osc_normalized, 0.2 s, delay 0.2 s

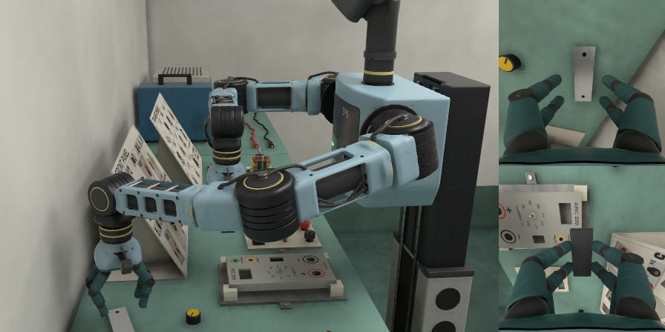R 371 -2 150, 0 0 -100, 100 0 0, 24, tips 19 -20 130, 19 20 131, -19 20 131, -19 -20 131. L 584 170 62, 0 0 -100, 95 31 0, 56, tips 19 36 131, 19 -36 131, -19 -36 131, -19 36 131. Base. Camera 435 1101 635, -10 -95 -31, -100 10 1

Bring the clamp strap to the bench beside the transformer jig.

[0.000, 0.000, 0.000, 0.000, 0.000, 0.000, 0.83, 0.000, 0.000, 0.000, 0.000, 0.000, 0.000, 0.000, 0.000, 0.000, 0.000, 0.000, 0.000, 0.002, 0.003, -0.035, 0.000, 0.000, 0.000, 0.00, 0.000, 0.000, 0.000, 0.000, 0.000, 0.000, 0.000, 0.000, 0.000, 0.000, 0.000, 0.000, 0.000, 0.000, 0.000]
